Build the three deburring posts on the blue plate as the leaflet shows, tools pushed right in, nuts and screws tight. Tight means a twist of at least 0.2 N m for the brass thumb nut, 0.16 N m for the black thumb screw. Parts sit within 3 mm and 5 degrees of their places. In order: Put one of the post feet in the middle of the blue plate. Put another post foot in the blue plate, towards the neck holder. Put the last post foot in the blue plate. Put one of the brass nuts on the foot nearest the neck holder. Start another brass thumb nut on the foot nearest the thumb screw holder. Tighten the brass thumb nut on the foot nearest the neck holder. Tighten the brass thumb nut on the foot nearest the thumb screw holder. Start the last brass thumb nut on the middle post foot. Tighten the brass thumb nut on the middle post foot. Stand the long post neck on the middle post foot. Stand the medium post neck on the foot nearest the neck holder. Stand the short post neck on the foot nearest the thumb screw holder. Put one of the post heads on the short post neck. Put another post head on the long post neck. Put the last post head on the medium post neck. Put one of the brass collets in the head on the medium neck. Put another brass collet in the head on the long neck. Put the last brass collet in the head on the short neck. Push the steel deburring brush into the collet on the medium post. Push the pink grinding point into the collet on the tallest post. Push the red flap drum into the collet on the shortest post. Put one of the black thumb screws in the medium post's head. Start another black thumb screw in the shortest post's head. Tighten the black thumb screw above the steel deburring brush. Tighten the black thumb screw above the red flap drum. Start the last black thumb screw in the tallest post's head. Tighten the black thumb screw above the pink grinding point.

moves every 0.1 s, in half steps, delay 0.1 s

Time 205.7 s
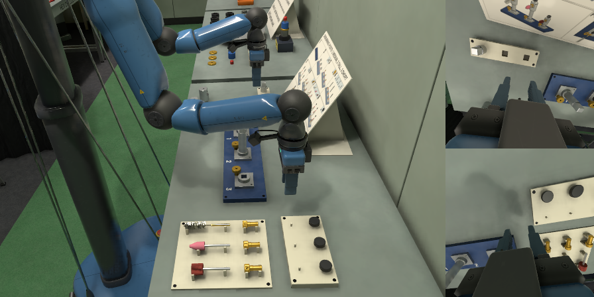C534 R531652433500600500499500400036e455604454 L523643575500600500499500400040e445597570

L531520591
L528526585
L522530568
L513532541
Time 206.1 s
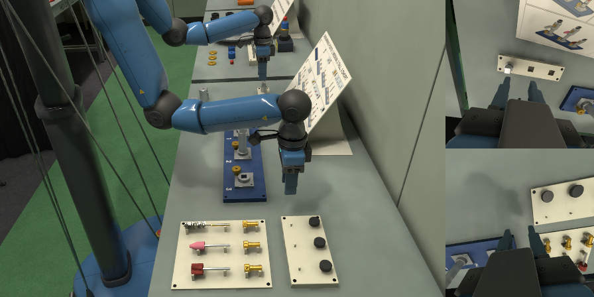C534 R531652433500600500499500400036e455604454 L529649595500600500499500400040e452592578

L506526519
L503514506
L500508498
hold
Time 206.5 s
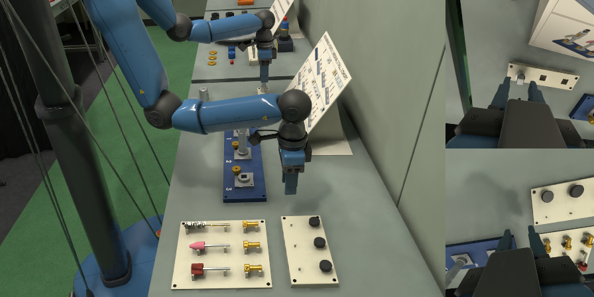C534 R531652433500600500499500400036e455604454 L531653599500600500499500400040e454591579

L500504498
hold
L500500500
hold
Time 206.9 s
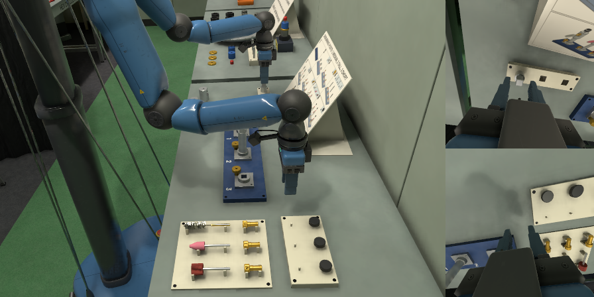C534 R531652433500600500499500400036e455604454 L531654599500600500499500400040e454591579

hold
L500510500
L500522500
L500524500
L500522500
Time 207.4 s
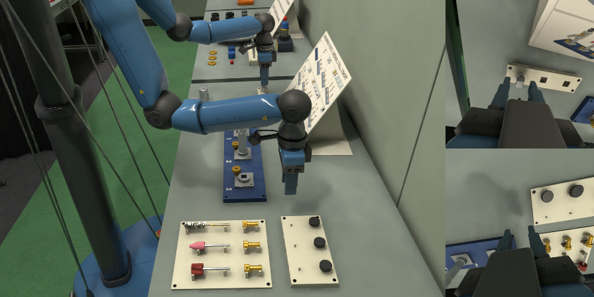C534 R531652433500600500499500400036e455604454 L531657599500600500499500400040e454590579

L500514500
hold
hold
L498498500500500500460
hold
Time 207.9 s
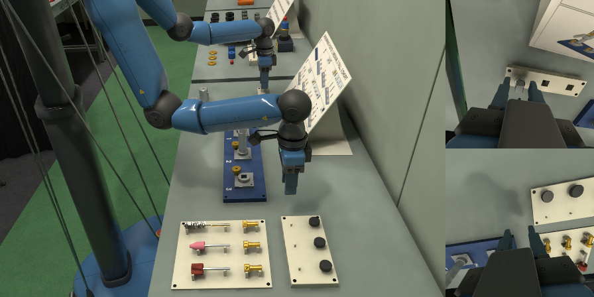C534 R531652433500600500499500400036e455604454 L531660599500600500499500400040e454590579

hold
L500500500
hold
hold
